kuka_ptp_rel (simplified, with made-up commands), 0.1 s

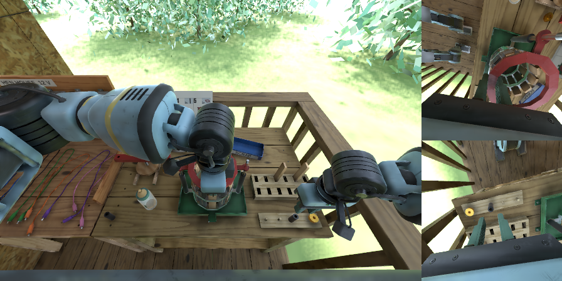R joints 111 68 -100 136 -106 79 -110, 352 -278 122, 0 0 -100, 2 100 0, 28. L joints 120 14 -91 113 -90 88 9, 382 -6 208, 0 -1 -100, 100 0 0, 17. Torso joints 366. Base. Head 0 48. Camera 207 0 590, 67 0 -75, 0 -100 0

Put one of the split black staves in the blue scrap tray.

R: PTP_REL {A1 1.34, A2 -2.51, A3 1.85, A4 0.15, A5 2.77, A6 2.07, A7 5.27}
L: PTP_REL {A1 1.19, A2 0.16, A3 1.40, A4 -0.22, A5 1.75, A6 1.10, A7 -0.31}
L: GRIP(0.4)
